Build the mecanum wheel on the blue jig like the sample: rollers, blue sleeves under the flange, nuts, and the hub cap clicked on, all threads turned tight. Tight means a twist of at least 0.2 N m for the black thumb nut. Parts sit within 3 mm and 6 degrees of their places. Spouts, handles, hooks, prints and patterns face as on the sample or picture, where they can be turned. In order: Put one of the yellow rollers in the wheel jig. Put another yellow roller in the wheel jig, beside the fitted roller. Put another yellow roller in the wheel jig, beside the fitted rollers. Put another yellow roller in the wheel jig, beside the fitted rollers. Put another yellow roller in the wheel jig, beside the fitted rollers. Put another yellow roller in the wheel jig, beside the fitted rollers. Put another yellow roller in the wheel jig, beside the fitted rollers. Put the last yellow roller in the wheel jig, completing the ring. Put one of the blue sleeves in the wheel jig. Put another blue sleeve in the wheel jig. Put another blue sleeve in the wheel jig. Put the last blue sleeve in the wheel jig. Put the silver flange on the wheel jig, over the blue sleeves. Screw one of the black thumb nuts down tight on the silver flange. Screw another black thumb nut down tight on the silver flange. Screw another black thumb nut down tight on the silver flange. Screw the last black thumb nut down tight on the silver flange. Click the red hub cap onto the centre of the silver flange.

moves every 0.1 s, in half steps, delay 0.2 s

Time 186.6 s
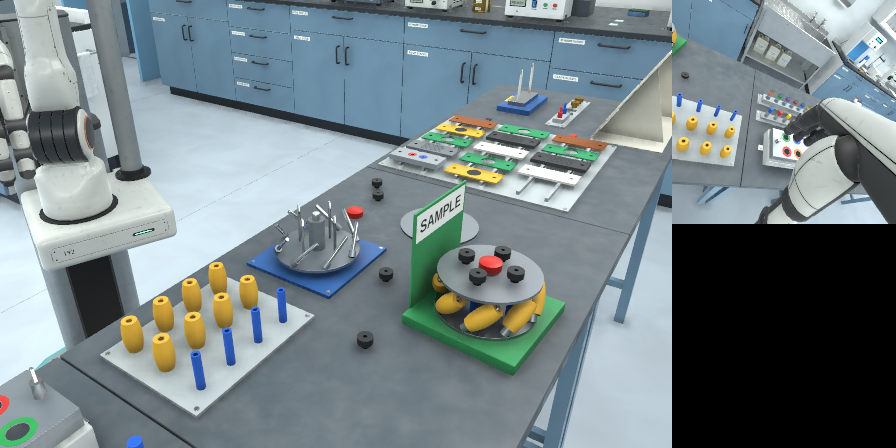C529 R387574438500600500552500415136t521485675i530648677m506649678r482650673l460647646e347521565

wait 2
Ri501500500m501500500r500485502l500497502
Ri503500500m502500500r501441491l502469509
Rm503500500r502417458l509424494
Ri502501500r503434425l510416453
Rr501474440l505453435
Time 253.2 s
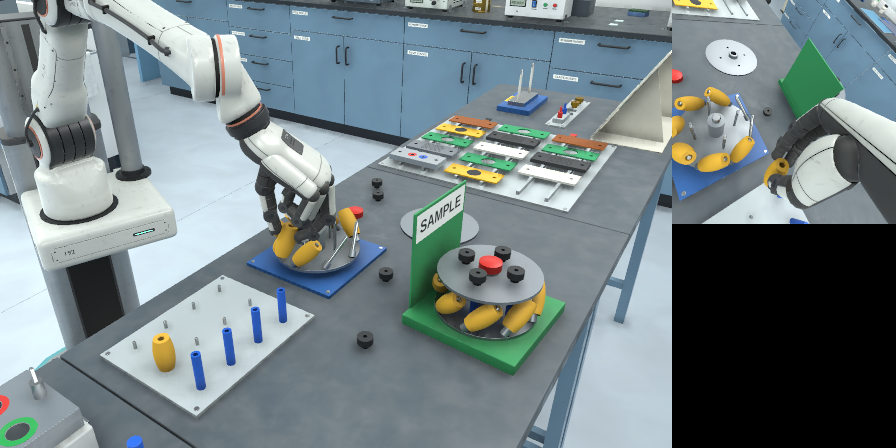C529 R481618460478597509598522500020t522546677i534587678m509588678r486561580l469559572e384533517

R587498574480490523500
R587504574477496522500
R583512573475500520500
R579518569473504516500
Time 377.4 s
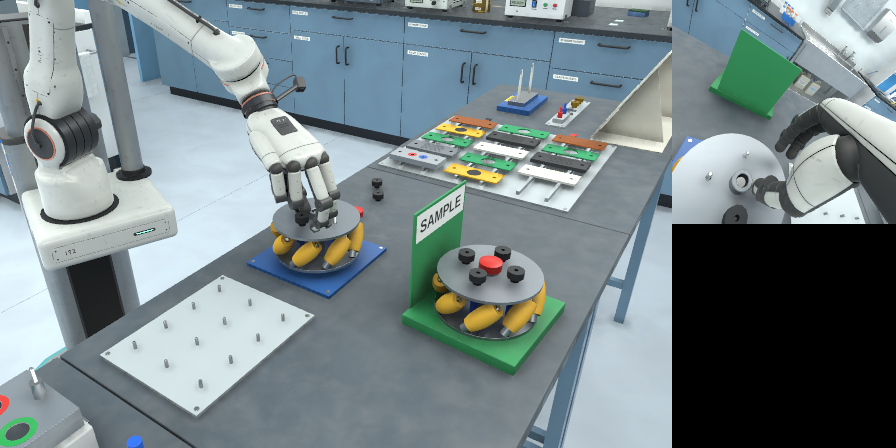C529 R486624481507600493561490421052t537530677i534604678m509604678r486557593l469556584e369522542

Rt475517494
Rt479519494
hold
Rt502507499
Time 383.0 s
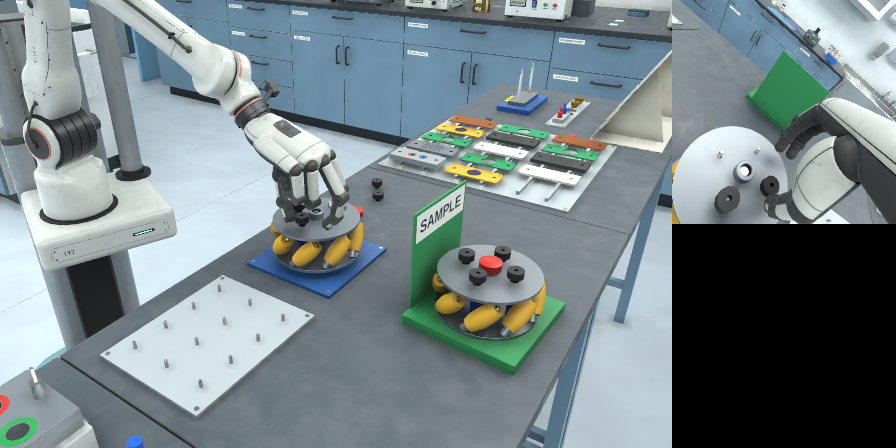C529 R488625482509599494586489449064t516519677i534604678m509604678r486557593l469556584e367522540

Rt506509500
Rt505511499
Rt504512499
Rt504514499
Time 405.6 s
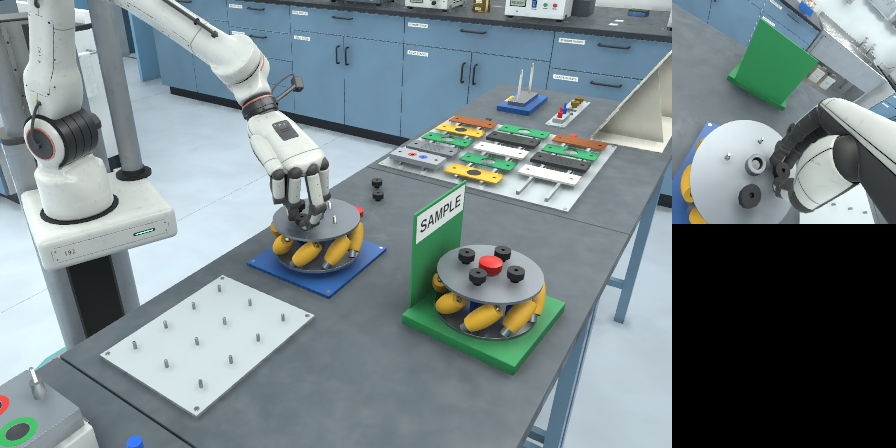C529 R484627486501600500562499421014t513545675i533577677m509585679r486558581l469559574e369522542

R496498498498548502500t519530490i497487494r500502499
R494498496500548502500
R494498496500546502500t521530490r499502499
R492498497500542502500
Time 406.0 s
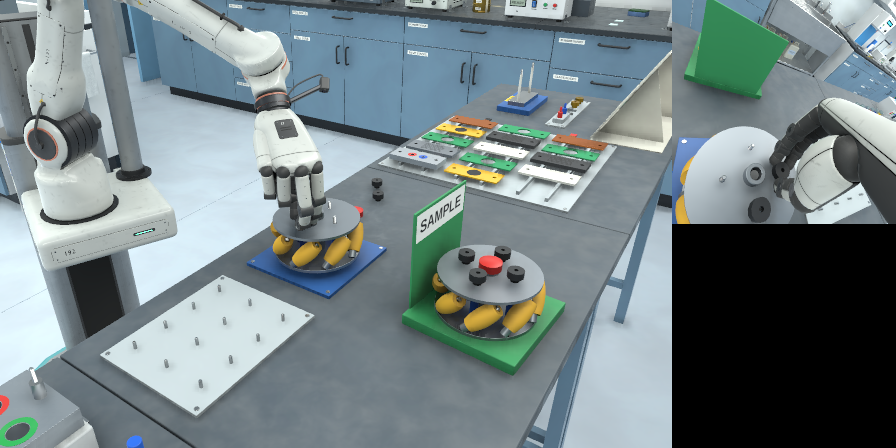C529 R484627485501600500531499405014t514545676i534577677m508584678r486560580l469559572e375524542

R492498499500536502500t515531489i497490496
R490498499500526502500t509530489i497490496m499478490
R490498499500518502500
hold
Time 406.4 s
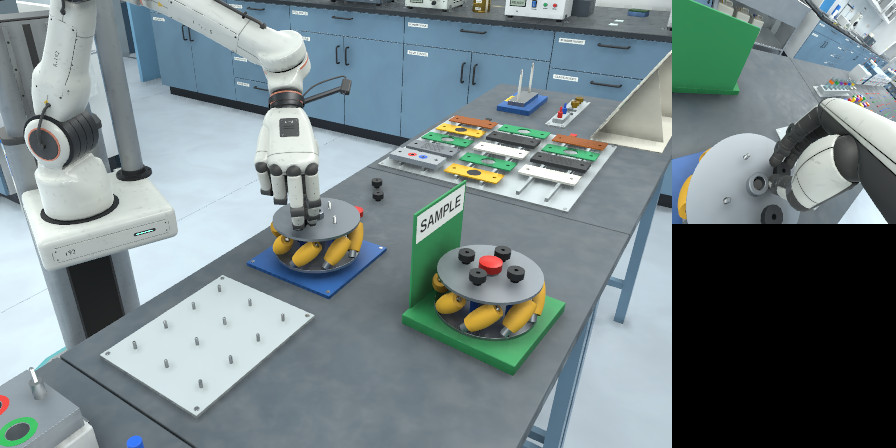C529 R484627485501600499505499400012t521546676i534575676m508585679r485561579l469559572e382526541

hold
Rt510526492i497492497m500480491
Rt504511498i499497499m500491497
R488496499t500499500i500500499m499500500
Ri500501500m499501500
R490498499t500499499i500501499m499502499
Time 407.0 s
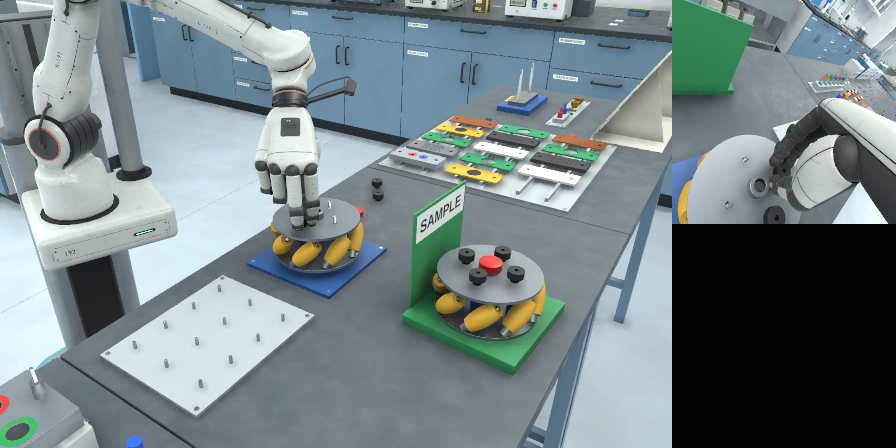C529 R485627485500600499501499400013t520545676i534575677m509585679r485561579l469559572e384527541

Rt499499499i499501499m500503499
Rt499498499i499504499m500505500r500500501l500500501
Rt500495500i501513501m501506500r500499502l500499502
R496500502502500500500i500515501r500497509l501497507
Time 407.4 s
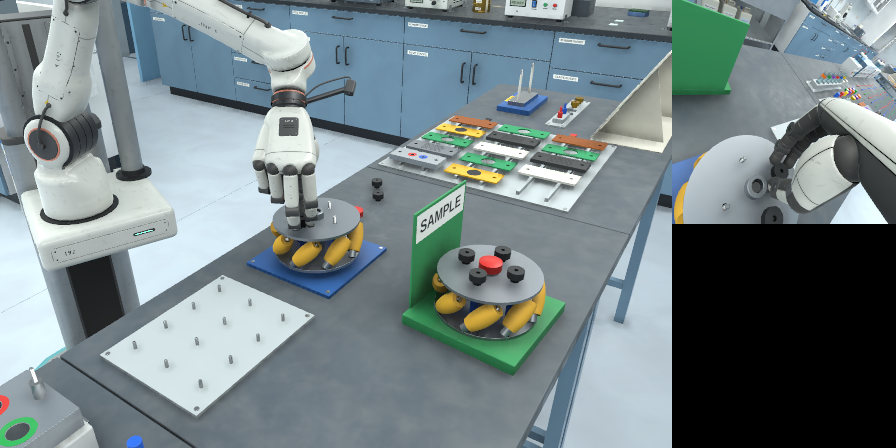C529 R484627485500600499499499400020t521541676i534579677m508588679r485561579l469559572e384527541

R498500502502494500500m501502499r500498506l501498505
R498498502500460500500t501502501i499502501r501496506l501498507
R498498502500426500500r500498505l501499506
R496496502500418500500t500503500m500499500l501498504
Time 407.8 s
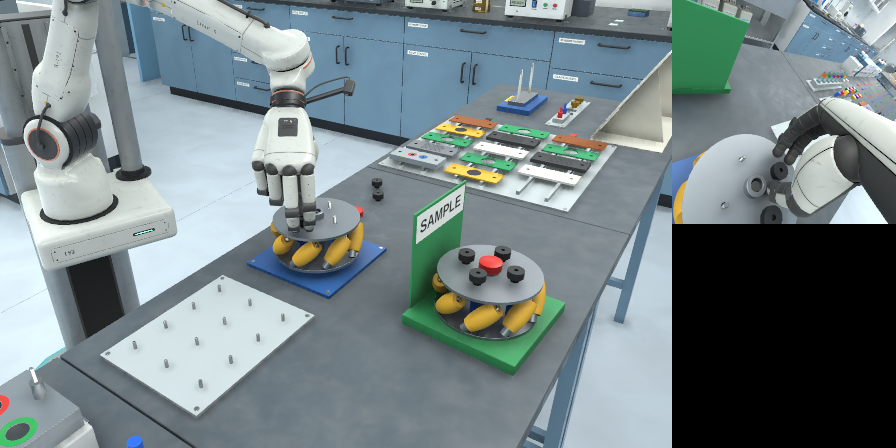C529 R483627485500600500500500400035t521537676i534594677m509593678r486558586l469557578e383527541

R498496502502422498500t500502500r500500503l501500502
R498496502502434498500r500501502
R498496500500450496500r500501502l500500501
R498496500500458496500
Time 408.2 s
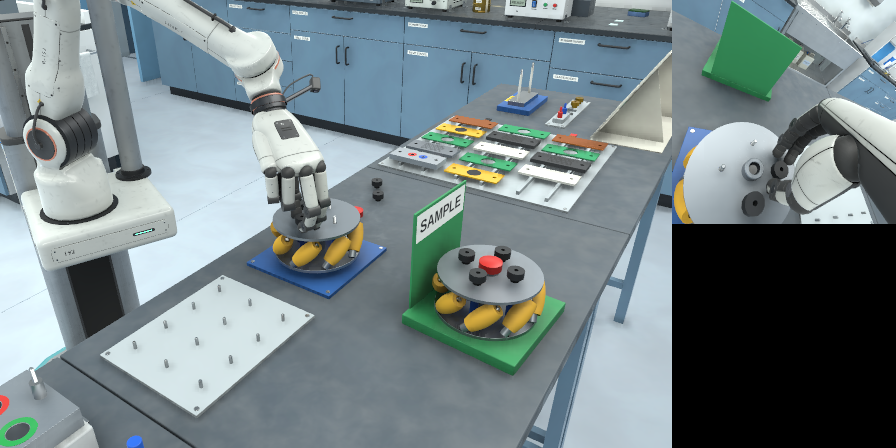C529 R484627485499600500554501416031t521540677i534593678m509593678r486556592l470555584e372523542

R498496500502460498500
R496496500502462498500
R496498498500462498500
R496498498500464498500
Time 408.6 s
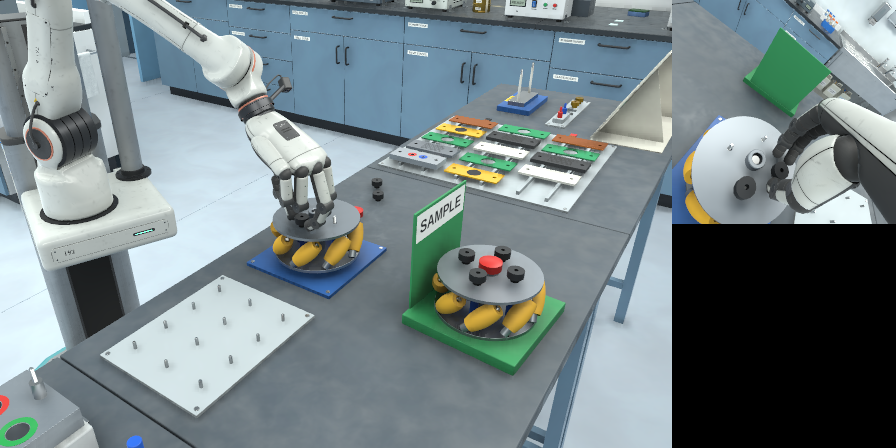C529 R484627486499600500579501439031t521540677i534593678m509592678r486557593l469555585e368522541

R498498500502464498500
R498498500502464498500
R498498500502464500500
R500496500502474498500
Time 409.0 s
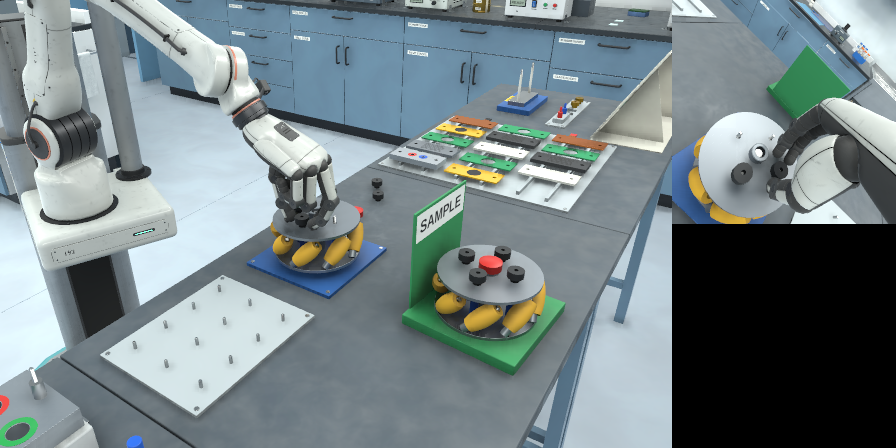C529 R483627485499600499593500464031t521540677i534593678m509592678r486557593l469555585e367522539

R500496500502488498500
hold
hold
R496498498t500502500i500498500m500499500
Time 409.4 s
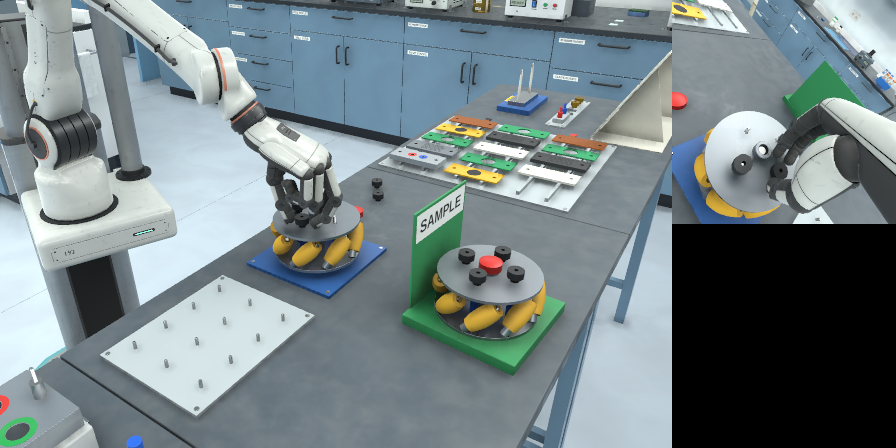C529 R484627485500600499598500482031t521540677i534593678m509592678r486557593l469555585e369523537

R496498496t500506500i500494500m500495500
R496498496
Rt500501500i500494500m500495500
Ri500494500m500495500
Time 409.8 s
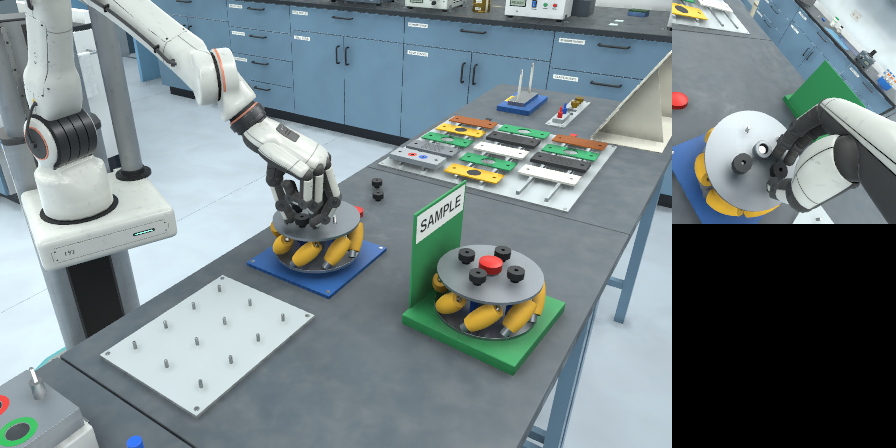C529 R483627485500600500598500482027t521542677i534590678m509591678r486557593l469555585e369523537

Ri500494500m500495500
R498500500i500499499m500495500
R496500500500504500500m500495500
R496500500500518500500t500510498i499495499m500498499
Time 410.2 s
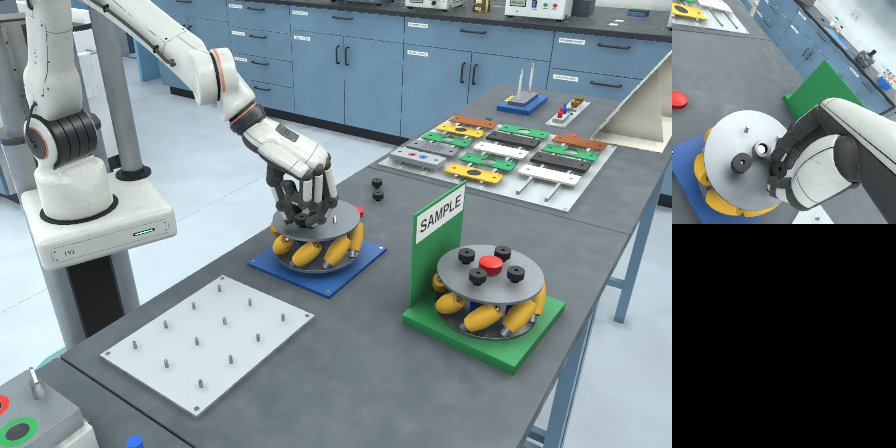C529 R483627485500600500598500482020t522542677i534583679m509584678r486557593l469555585e369523537

R496500500500530500500t501520494i498488497m499493496r500501497l501501497
R496500500500536500500t502530490i497484495m499488493r500500496l501501496
R496498500498538500500t504533489i497483494m499485493r500500496
R498498500498536500500t506531489m499485493r500500496l501501496
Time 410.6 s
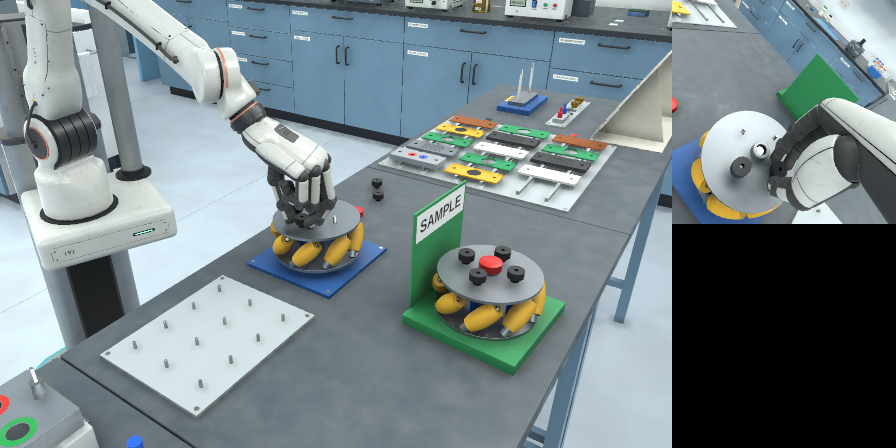C529 R483627485500600500595500470017t520544677i534582678m509583678r486557593l470555584e368522538

R498498498500538500500t508531489r500500496
R496498498500540500500t510528491i496487495m499487494r500501496l501501497
R496498498498540502500t511524492i496488495m500488494r500501496l500501497
R496498496498544502500t513527491i496487495m499486493r500501496l500501497
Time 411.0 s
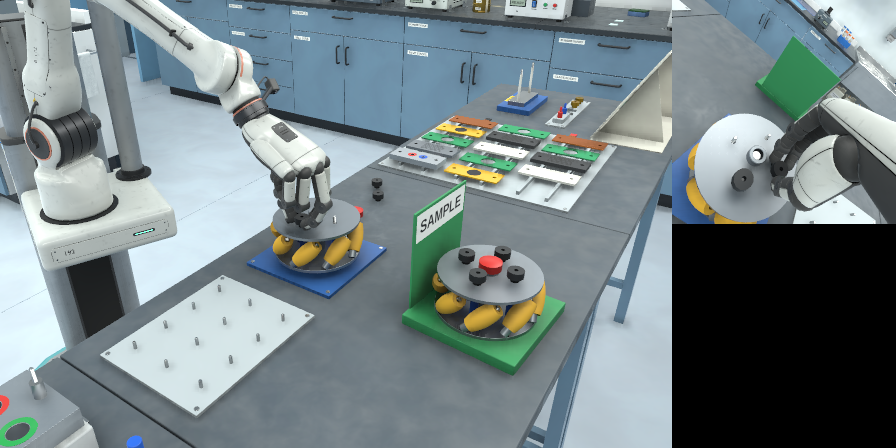C529 R483627485500600501583500444014t516546676i535580678m509583678r486557587l470557578e367522541

R496498496500548500500t514530489i495485494m499483492r499501496l500501497
R496498496500548500500t515531489l500501497
R494498496498548502500r499502498
R496498498498548502500t515531489
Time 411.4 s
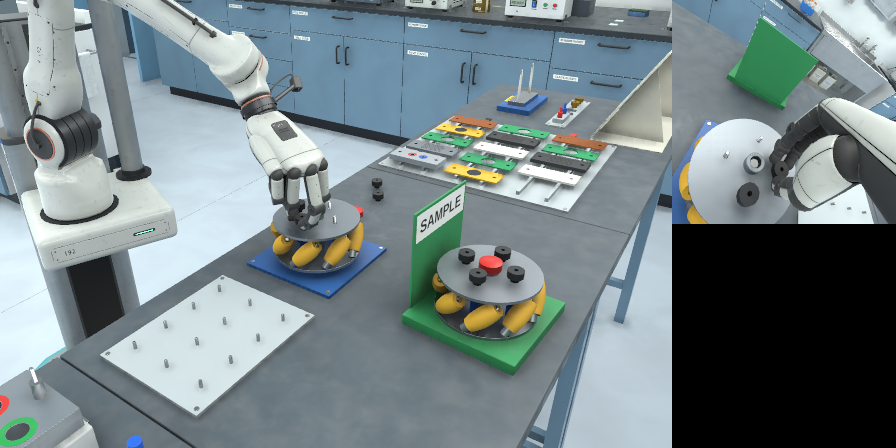C529 R483627485501600501562500422014t516546676i535580678m509584678r486558582l470558575e369522542

R496498498500550502500t516531489i496484494r500502499
R494498498500550502500
R494498498500544502500t521531489
R498498502500538502500i495482493m499488494
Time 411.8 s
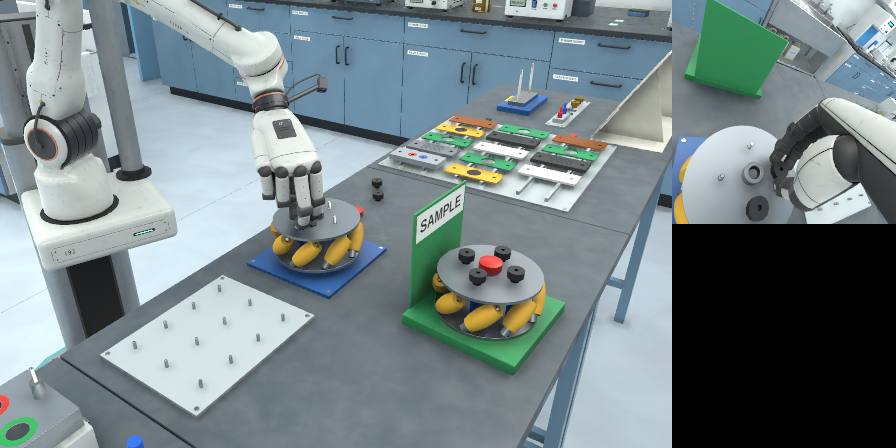C529 R483627485501600500531500405013t512547676i535580678m509583678r486560580l469559573e375524542

R500498502500530502500
R500498500500522502500t522531489m499491495
R500498500502512502500t524531489i494481492
hold
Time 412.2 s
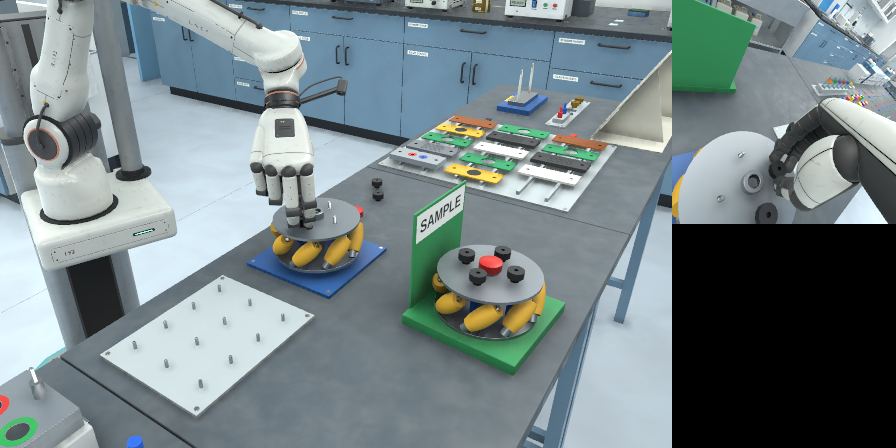C529 R482627485501600499504499400011t512547675i535581678m508578676r486560580l469559572e381526541

hold
Rt516529491i496482493m500491496
R500496502t510513497i498491497m500497499
R500496502500502500500t500499500i500499500m500501501
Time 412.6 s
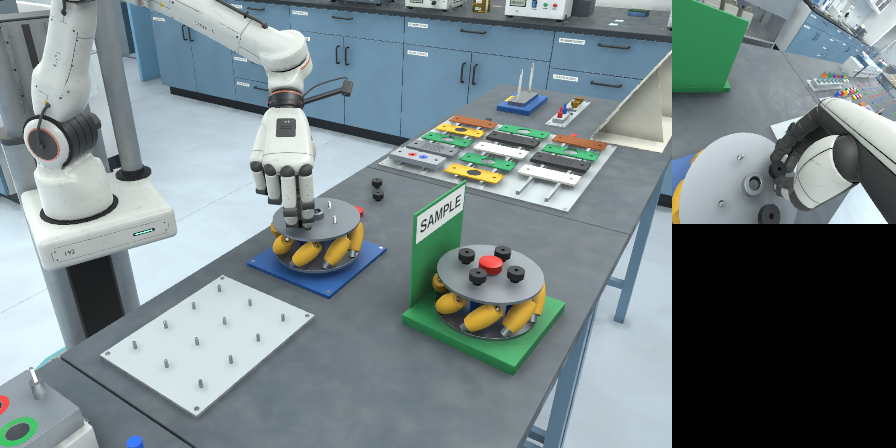C529 R482627485500600500500500400012t513547676i534582679m508578675r486560580l469559572e383527541

Ri500501500m500502500
Rt501498500i500501500m500502500
R500498502t502498500i500502500m500503500
Rt502496500i500503499m500504500
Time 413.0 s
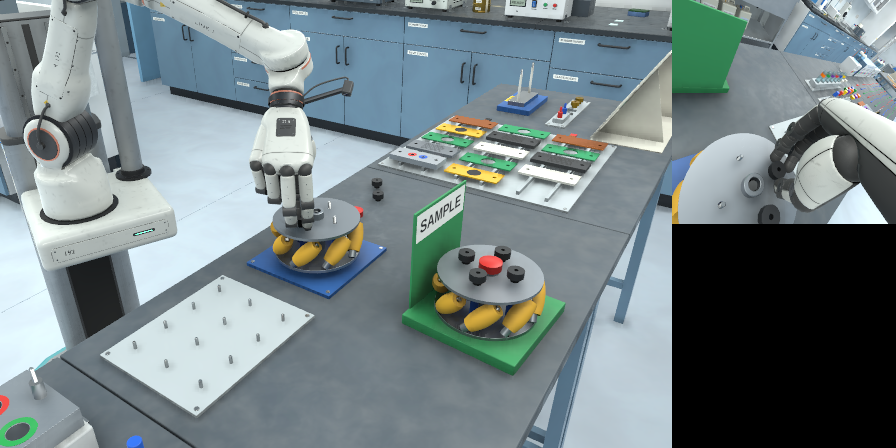C529 R482627485500600499499499400016t511545676i535584679m508580676r486560580l469559572e383527541

Rt506493500i499510499m500511501r500500504l500500504
Rt507496500i499508499m501511501r500498505l500498505
Rt506500501m501507501r500497509l501497508
R498494500t503500501i500502500m501503501r500498507l501498506
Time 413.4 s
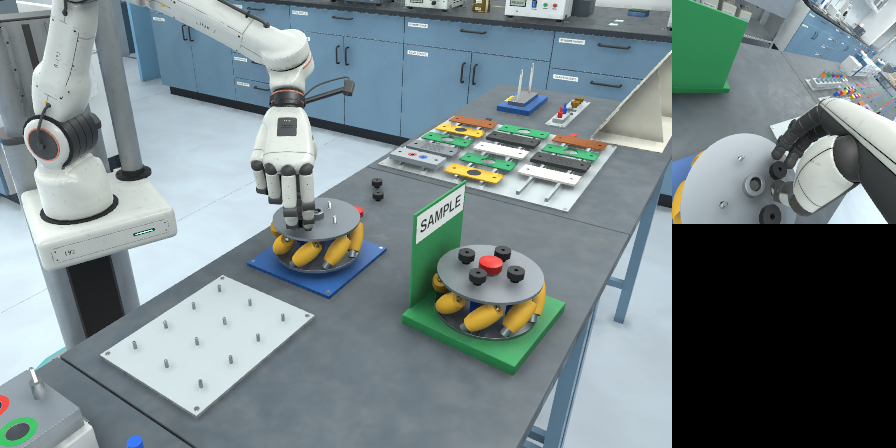C529 R483627485500600500499500400030t516539676i534591678m508589677r486560582l469559575e383527541

R498474502t502500501r500501505l500501504
R503454510500496500500m500501500r500500503l500500502
R519450539500482500500t501500500m500501500r500500503l501500502
R535458568500470500500r500499502
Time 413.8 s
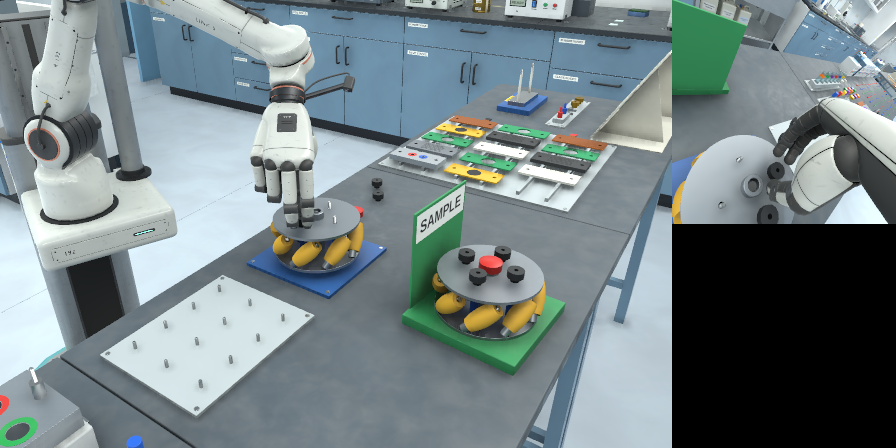C529 R483624485500600500499500400034t521538677i534594678m509594678r486558591l469557582e383527541

R542472583500466498500r500499502l501499501
R544482587500464498500l500499501
R544496587500462498500
R546506587500462498500
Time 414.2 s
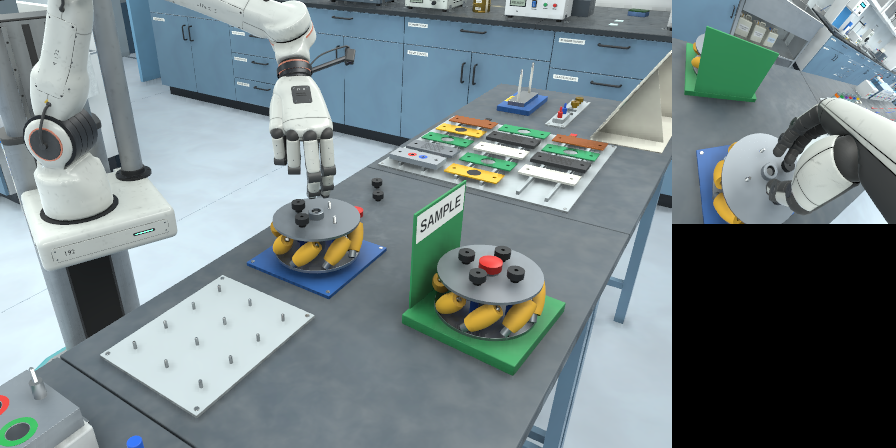C529 R491616500500600499520499402034t521539677i534594678m509594678r486557594l470556584e380525545

R546514585500462498500
R546518585500462498500
R546520587502462498500
R546522587502464496500
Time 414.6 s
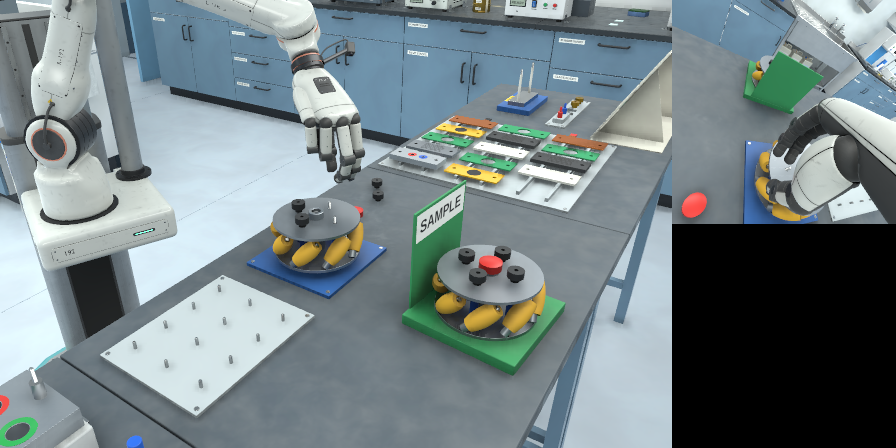C529 R502618518500600498547498412034t521538677i534594678m509594678r486557594l469555585e381526548

R546528587502464496500
R546532585502462498500
R544542583502464498500
R541552579502466496500
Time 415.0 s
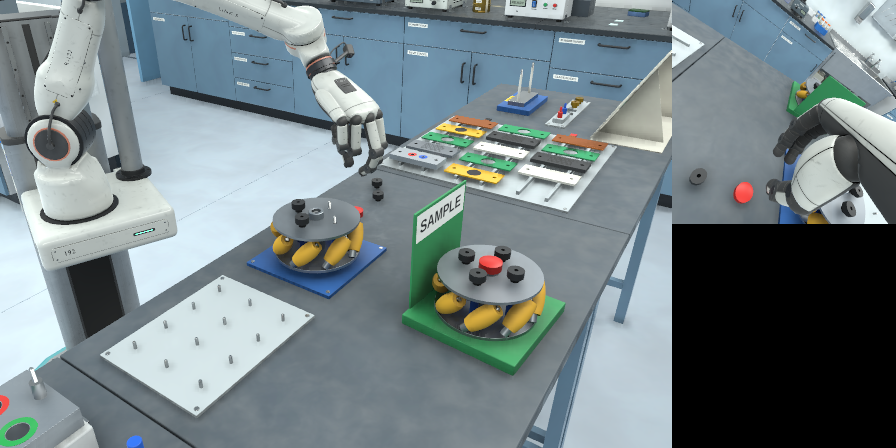C529 R512623537501600497570497428034t521538677i534594678m509594678r486557594l469555585e385527551

R539560572502468496500
R532560562502472498500
R519554537502484498500
R507544516502494498500
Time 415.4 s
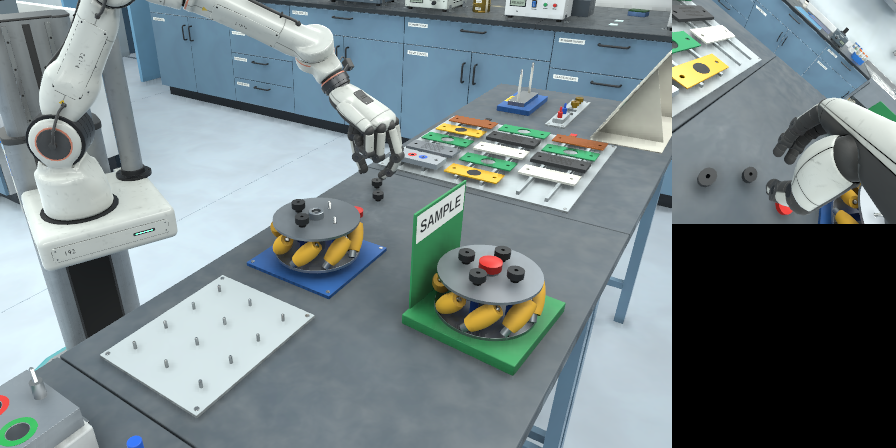C529 R522635554502600497585497448034t521538677i534594678m509594678r486557594l469555585e393531555

R500524502502498498500
hold
hold
R498498498
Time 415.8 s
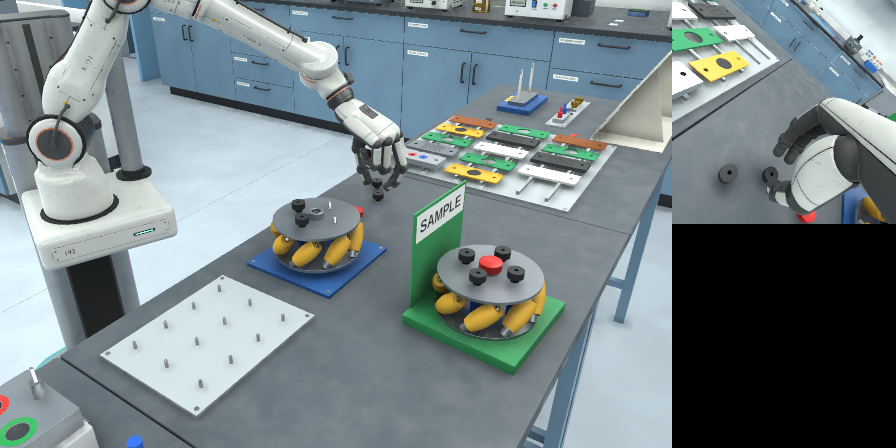C529 R524643557502600498588497453034t521538677i534594678m509594678r486557594l469555585e398534556

hold
hold
R498514500
R496530500
R496536500
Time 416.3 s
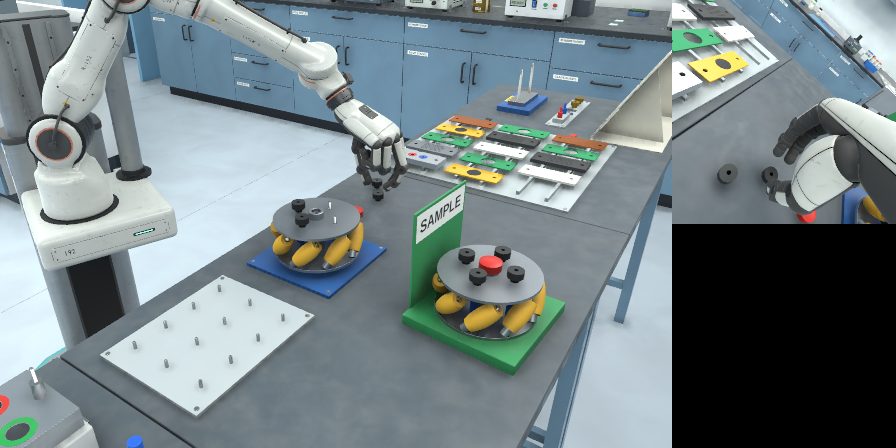C529 R524643557503600498588497453034t521538677i534594678m509594678r486557594l469555585e398534556

R496530500
R498518500
hold
R498496498
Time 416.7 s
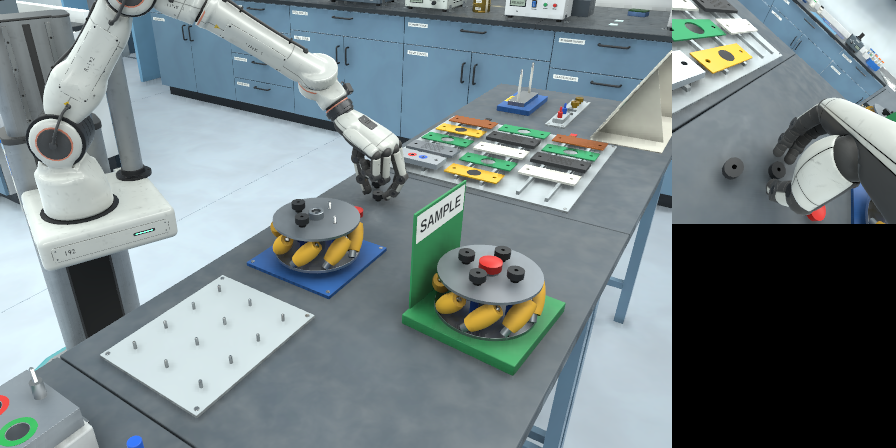C529 R523650557503600498588497453034t521538677i534594678m509594678r486557594l469555585e400536556

hold
hold
hold
Rt500506500i500496500m500495500
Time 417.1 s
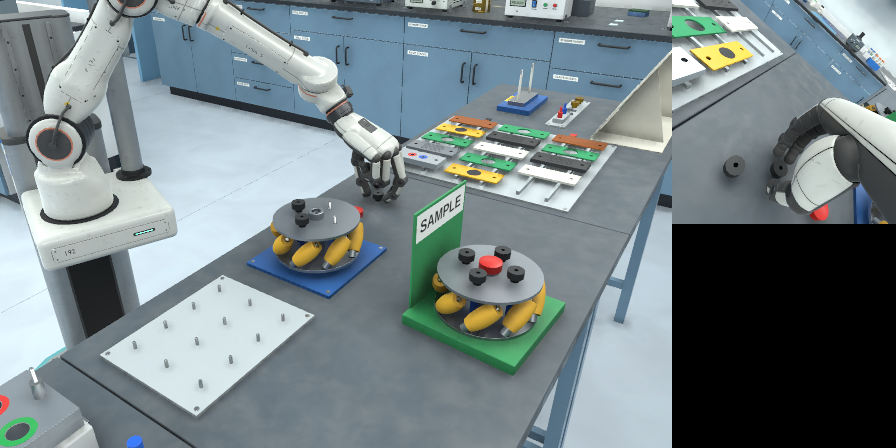C529 R523650557503600498588497453034t521538677i534594678m509594678r486557594l469555585e400536556

hold
Rt500505500i500496500m500495500
Rt500505500i500496500m500495500
Rt500505500i500496500m500495500
R498498500t500500499i500495500m500495500
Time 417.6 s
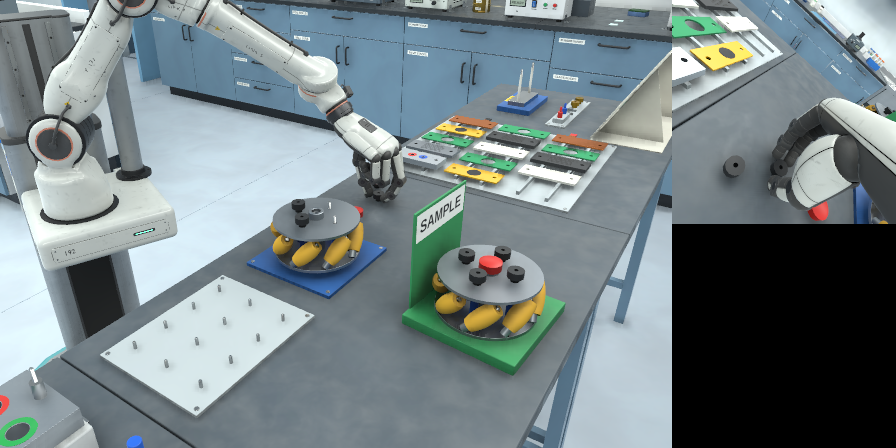C529 R523650557503600498588497453023t521545677i534590678m509589678r486557594l469555585e400536556

Rt500503499i500499500m500498499
Rt501510497i499498499m500497498r500501497l501500498
Rt501517496i499496498m500495497r500500496l501501496
Rt501516496i499494498m500493497r500500496
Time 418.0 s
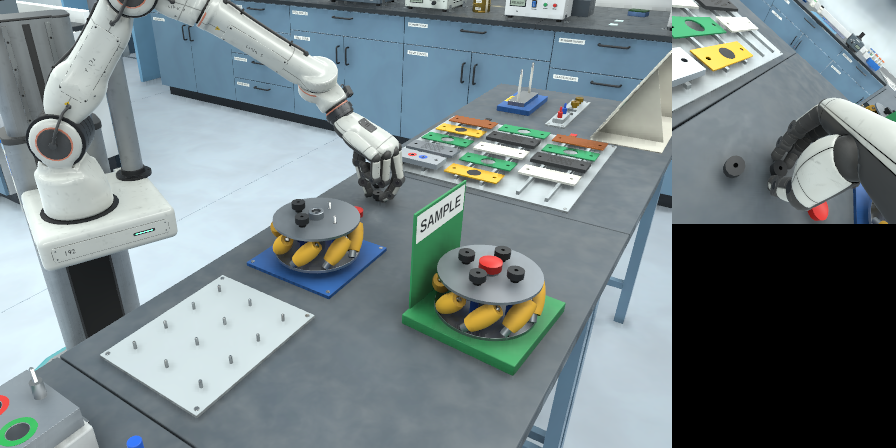C529 R523650557503600498588497453020t521545677i534587678m509586678r486557594l470555585e400536556

R498486498i499493498r500500496l501501496
R496464496r500500496l501501497
R489448479500496502500r500500496l501501497
R475448450501488510500r500501496l500501497
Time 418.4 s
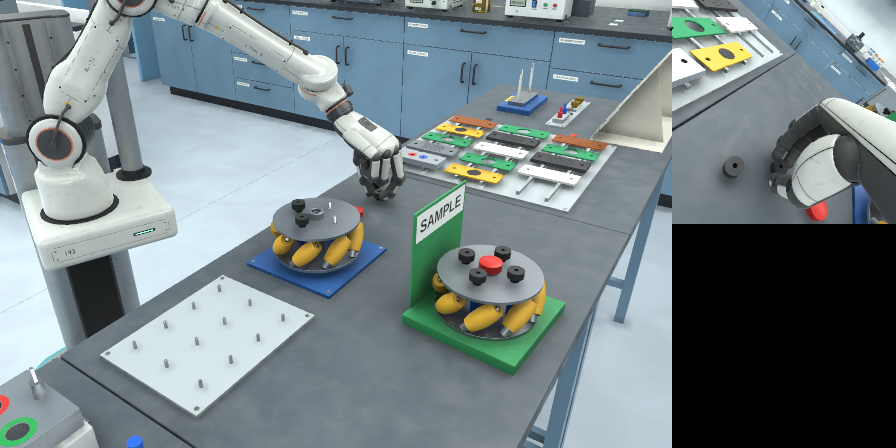C529 R523649557503600498588497453018t522548676i534588678m509586678r486557588l470557579e400536556

R465452426503484514500
R460454416505480512500r499501496l500501497
R458454415505478510500
R458454413504478506500r499501497l500501497
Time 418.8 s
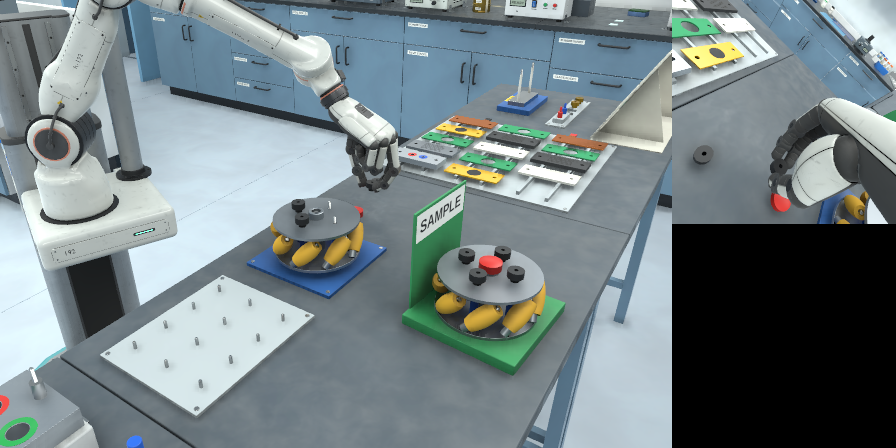C529 R517638546496600499592503461017t522548676i534588678m509586678r486558584l470558576e393531552

R458454415504478504500
R456454415502478500500r500502498
R454454415502478496500
R452454415502478494500
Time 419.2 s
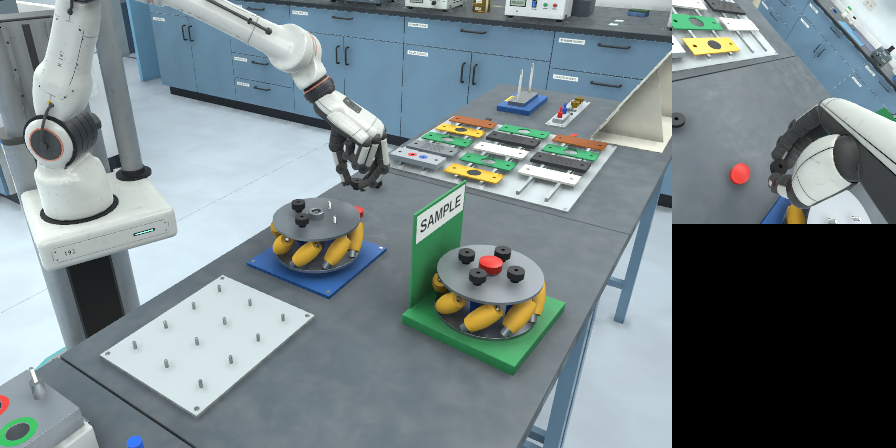C529 R508628527493600501597507477017t522548676i534588678m509586678r486559580l469559573e384527545

R454456417499478490500
R457462423497480488500
R466480440497484490500
R480510467498492494500
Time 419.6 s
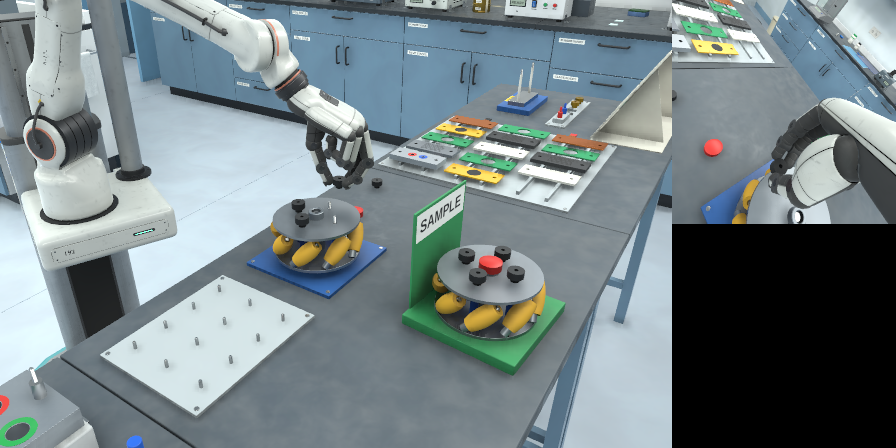C529 R499619509500600501600500493017t521548676i534588678m509586678r486560580l469559572e374524541

R491522491
R496514498
R498500500500500500500
R498498500
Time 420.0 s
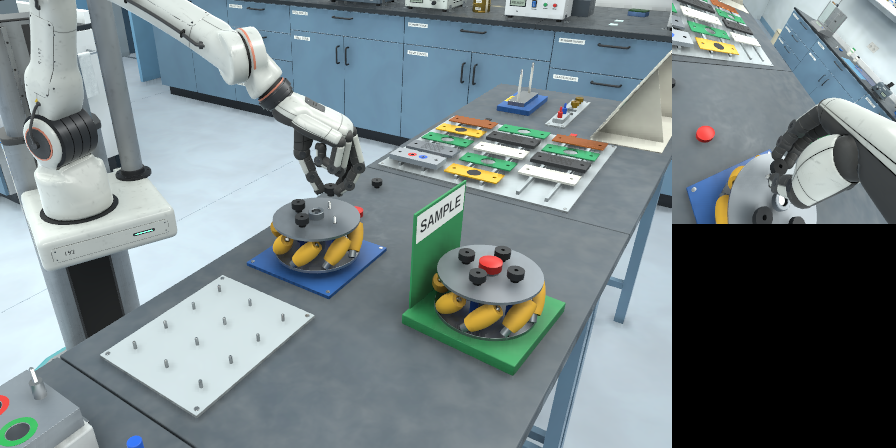C529 R496620503504600500600496499017t521548676i534588678m509586678r486560580l469559572e371523539

hold
R496504500
R494512498502500500500
R492516497504500500500
R494516496
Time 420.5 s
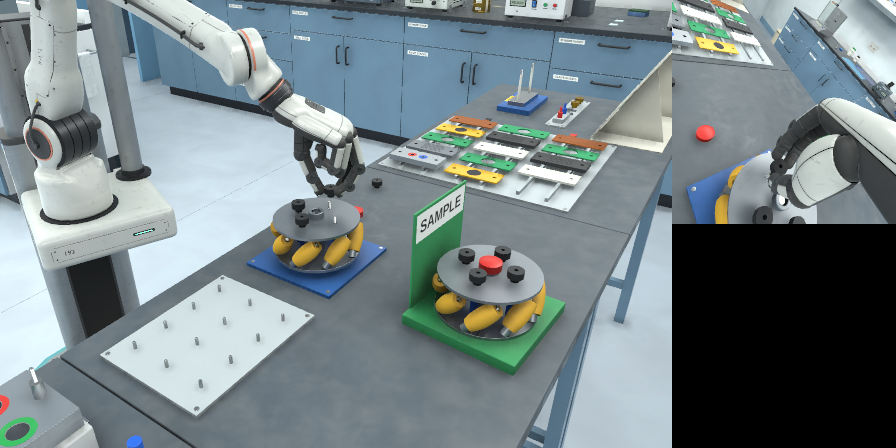C529 R496621503504600500600496499017t521548676i534588678m509586678r486560580l469559572e371523539

R496512500
R498506502
hold
hold
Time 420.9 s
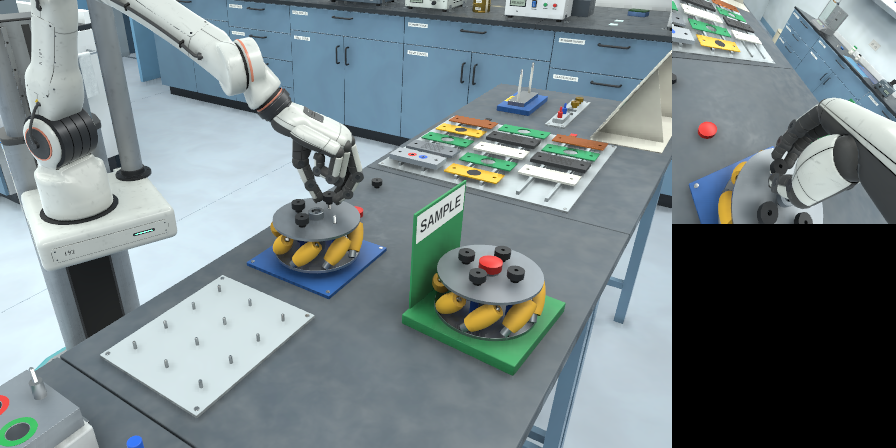C529 R495624502504600502600496498017t521548676i534588678m509586678r486560580l469559572e372523538

R498504500500506498500
R498508500500512498500
R498506500500518500500
R496502502500522500500
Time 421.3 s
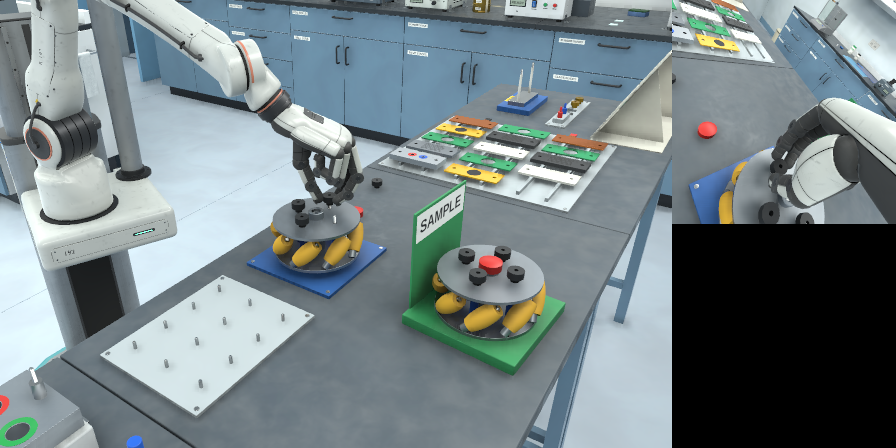C529 R495625502504600502600496497017t521548676i534588678m509586678r486560580l469559572e372523538

R496502502500528500500
R496502502498532500500
R496502502498532500500
R498502502500532500500t503514496i498493498r499502499
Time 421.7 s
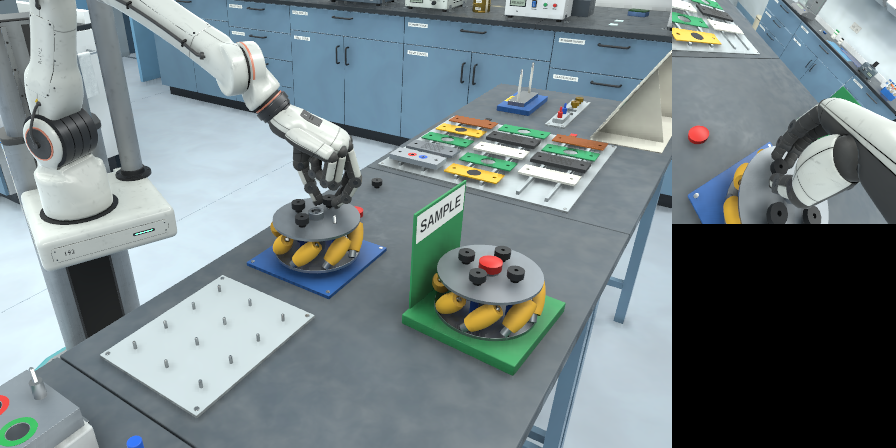C529 R495626503504600502598496480017t520548676i534587678m509586678r486560580l469559572e371523540

R498502502500532502500
R496502502498532502500
R496502502498532500500
R496500502498530500500
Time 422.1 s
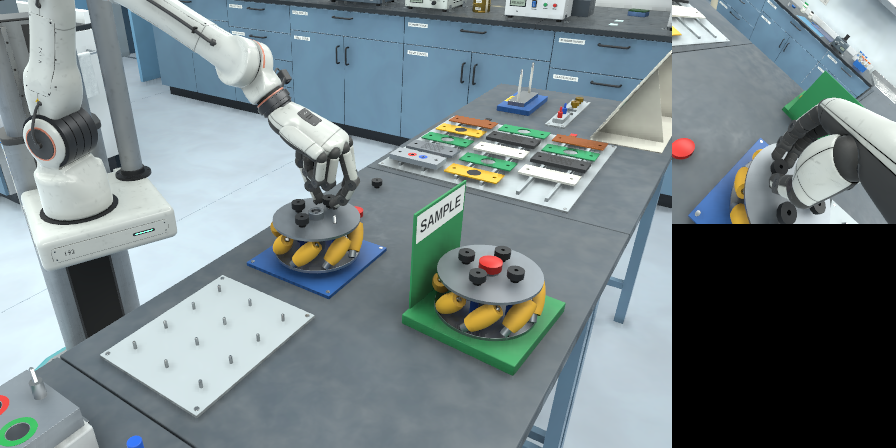C529 R495626503504600501590496457017t520548676i534587678m509586678r485561579l469559572e369522542

R498500500500524500500
R498502500500518500500
R496500500498512502500
hold
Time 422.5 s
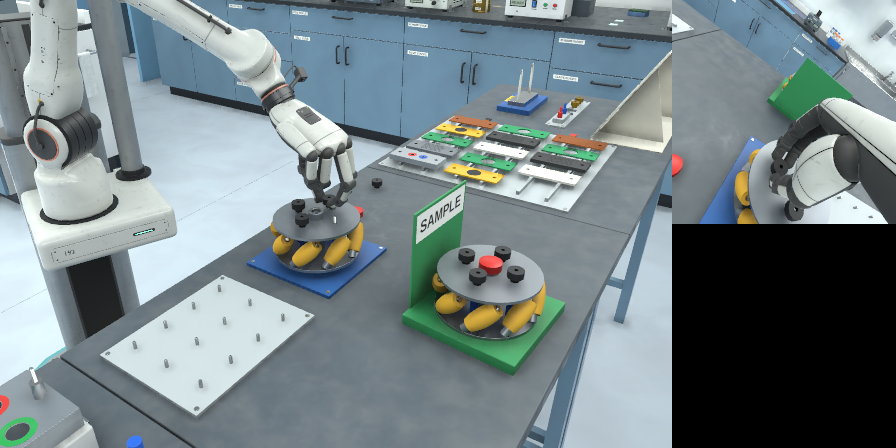C529 R495626503505600499579496439017t520548676i533587678m509586678r485561579l469559572e370522544

hold
R498500500t503512497m499494498
Rt501506499i500497499m500497499
R500500498500500498500t500499500i500501500m501500500l500500501
R502498496m500501500l500500501
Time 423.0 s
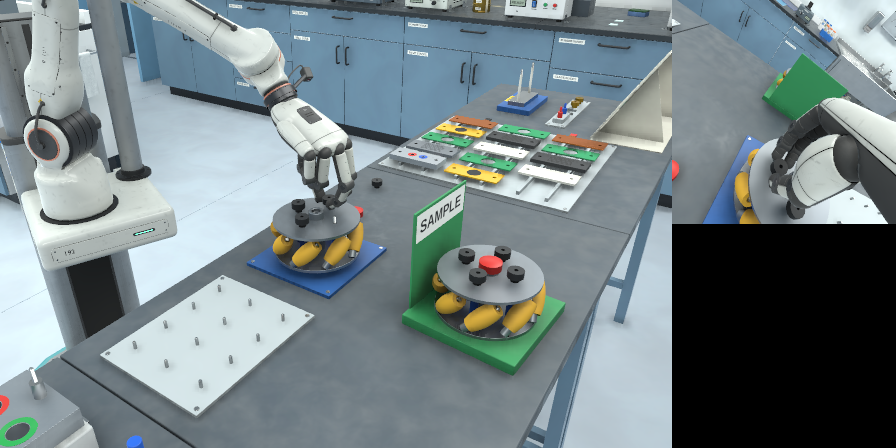C529 R495626503504600498576496435017t521548677i533587678m509586678r485561579l469559572e371523544

R506496494498500498500t500499500i500502500m500502500l501500500
R510494493496500498500t500499500i500503500m500503500l501500500
R509494491496500496500t500499499i500504500m500504500
R511492491496500496500t501494499i500509500m500509500r501497504l501497504
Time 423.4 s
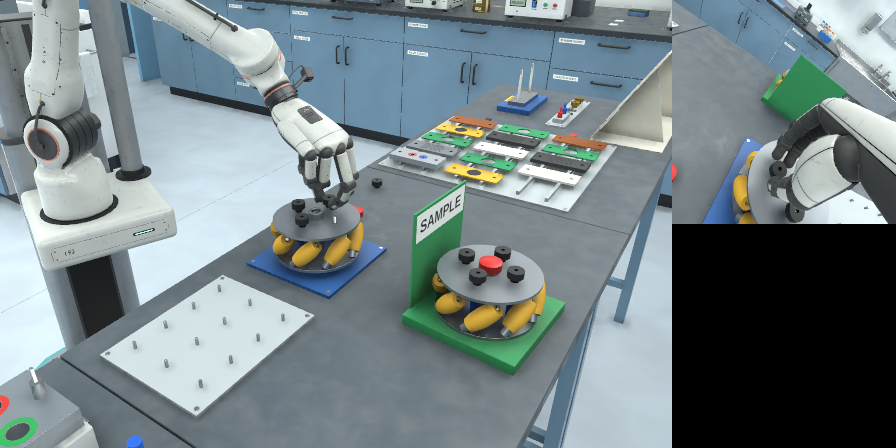C529 R496626502505600497576495435025t520542677i534589678m509587678r485561579l469559572e371523544

R511492489496500496500t502490498i500513500m500514500r501495506l500498504
R513490491496498496500t502490498i500511500m500512500r500499507l501498507
R520492501t502494498r500499504
R527494510498496498500r500500503l501500502
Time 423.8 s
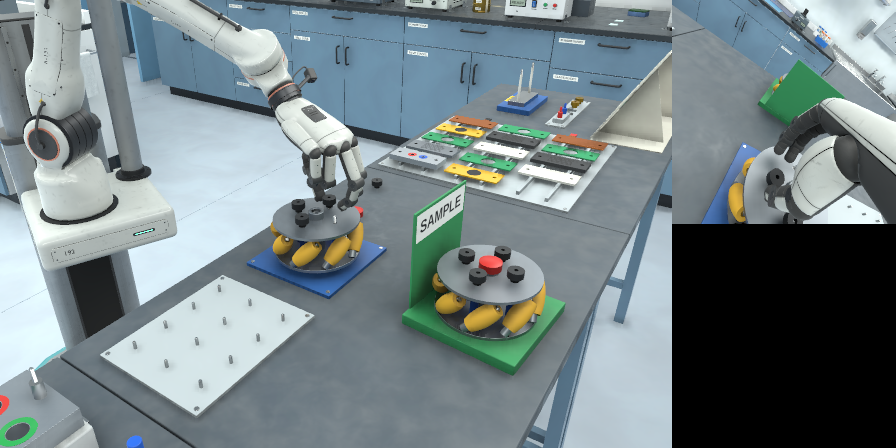C529 R498625500507600495575491435051t521528677i534601678m509600678r486557584l469557576e373523544

R530498506500494500500t502502500m500501500r500500503l500500502
R530498494500494500500t501504500r500500503l500500502
R521498483500494498500t500505500r500500503l500500502
R510498475500494498500t499506500r500500503l501500502
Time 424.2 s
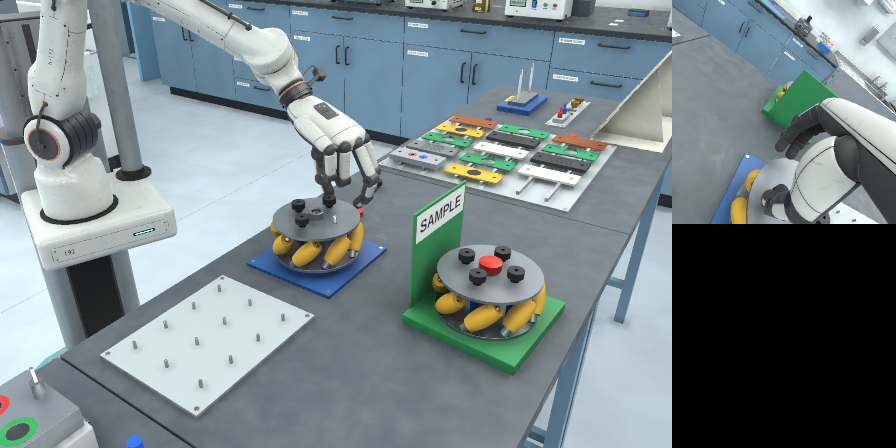C529 R505624501507600494578491438061t523522676i534605678m509604678r486558589l469556581e376524543

R498498470500494498500t497507500r500500503l501500502
R488500469500494498500t494507500
R476500472498492500500t490505500l500499501
R468498478498492500500t487501501
